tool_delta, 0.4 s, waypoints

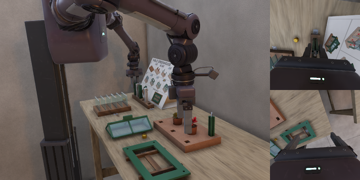R 131 309 723, 0 100 0, 0 0 -100, 110. L -28 454 1769, 0 100 0, 93 0 36, 26. Base. Camera 1391, -2 27 96, 100 7 0

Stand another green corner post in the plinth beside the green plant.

R500500500500500500500 L500500494500500500474 B500500500
